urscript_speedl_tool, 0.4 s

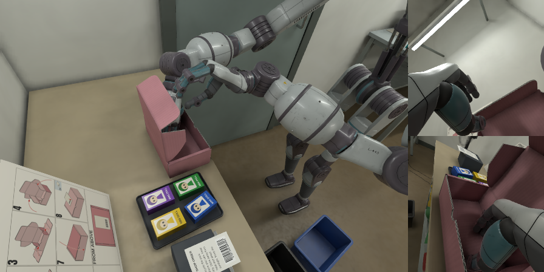R -71 650 579, 0 100 -1, -19 -1 -98, 56, tips 21 20 153, 30 96 154, 5 96 154. L -24 403 499, -78 47 -42, 41 88 21, 44, tips 21 -26 153, 29 -90 154, 6 -90 154. Base. Camera 1474, 5 75 66, 100 -7 0

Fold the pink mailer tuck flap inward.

speedl(in_tool([-0.023, -0.038, 0.001, 0.01, -0.01, 0.12]), a=5) # right
rq_move(135) # right
set_thumb([0.000, 0.000, 0.000]) # right
set_index([0.000, 0.000, 0.000]) # right
set_middle([0.000, 0.000, 0.000]) # right
speedl(in_tool([-0.055, 0.018, -0.046, -0.63, -0.26, 0.28]), a=5) # left
rq_move(153) # left
set_thumb([0.000, 0.006, 0.000]) # left
set_index([0.000, -0.002, 0.000]) # left
set_middle([0.000, -0.003, 0.000]) # left
set_base([0.000, 0.000, 0.000])
